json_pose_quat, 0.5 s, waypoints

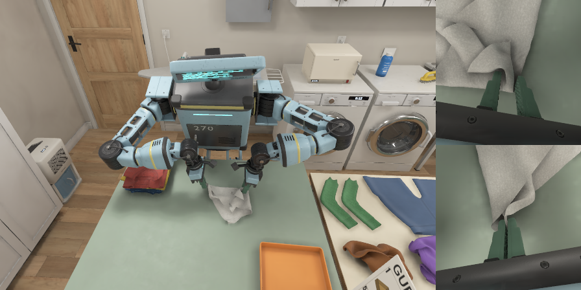R 340 -30 45, 0 25 -97, 100 0 0, 2. L 340 151 35, 0 -24 -97, -100 1 -1, 22. Base. Camera 1082 93 869, -78 -6 -62, -7 100 -1
{"right": {"position": [0.340, -0.030, 0.045], "rotation": [0.088, -0.703, -0.700, -0.090], "gripper": 0.002}, "left": {"position": [0.340, 0.151, 0.035], "rotation": [0.083, 0.698, -0.706, 0.087], "gripper": 0.022}, "base": [0.000, 0.000, 0.000]}

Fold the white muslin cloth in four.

{"right": {"gripper": 0.000}, "left": {"position": [0.370, 0.151, 0.096], "rotation": [0.083, 0.657, -0.746, 0.076], "gripper": 0.030}}
